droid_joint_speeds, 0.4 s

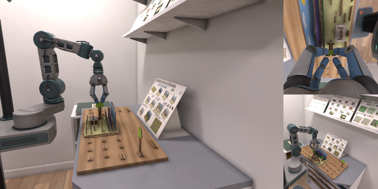R joints -45 65 -11 124 0 67 -145, 425 29 155, 0 0 -100, -59 81 0, 25, tips 0 -22 157, 22 0 157, 0 22 157, -22 0 157. Torso joints 571. Base. Camera 200 -1030 410, 42 88 -20, 90 -43 1

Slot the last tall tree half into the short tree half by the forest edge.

[0.25, 0.02, 0.00, -0.32, 0.05, 0.32, 0.08, 0.82, 0.000, -0.005, 0.000, 0.005, 0.000, 0.000, 0.000, 0.004, 0.000, -0.005, 0.000, 0.000, 0.000, 0.000, 0.000, 0.000]
